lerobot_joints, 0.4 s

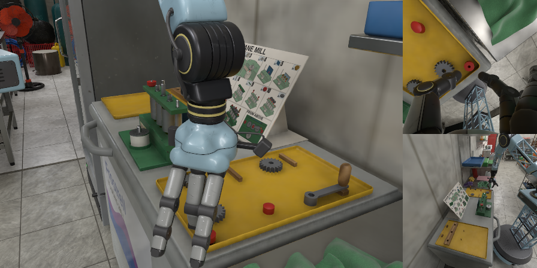R joints 46 49 -31 108 42 36 51, 280 -591 932, 0 1 -100, -91 -42 0, 37, tips 0 -31 175, 30 125 157, 0 29 178, -30 125 157. Torso joints 630. Base. Camera -67 -924 1286, 65 65 -39, 70 -71 0
{"j1.pos": 45.9, "j2.pos": 49.3, "j3.pos": -31.0, "j4.pos": 107.7, "j5.pos": 42.3, "j6.pos": 35.7, "j7.pos": 51.0, "grip.pos": 24, "thumb_x.pos": 0.0, "thumb_y.pos": -30.9, "thumb_z.pos": 175.4, "index_x.pos": 30.3, "index_y.pos": 124.7, "index_z.pos": 156.7, "middle_x.pos": 0.0, "middle_y.pos": 29.2, "middle_z.pos": 177.8, "ring_x.pos": -30.3, "ring_y.pos": 124.8, "ring_z.pos": 156.7, "t1.pos": 629.8, "forward.pos": 0.0, "left.pos": 0.0, "turn_left.pos": 0.0}

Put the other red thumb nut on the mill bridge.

{"j1.pos": 47.5, "j2.pos": 51.9, "j3.pos": -28.7, "j4.pos": 107.1, "j5.pos": 44.2, "j6.pos": 33.2, "j7.pos": 49.5, "grip.pos": 8, "thumb_x.pos": 0.0, "thumb_y.pos": -21.5, "thumb_z.pos": 173.9, "index_x.pos": 30.3, "index_y.pos": 122.1, "index_z.pos": 159.2, "middle_x.pos": 0.0, "middle_y.pos": 17.7, "middle_z.pos": 174.9, "ring_x.pos": -30.3, "ring_y.pos": 122.7, "ring_z.pos": 158.7, "t1.pos": 629.8, "forward.pos": 0.0, "left.pos": 0.0, "turn_left.pos": 0.0}
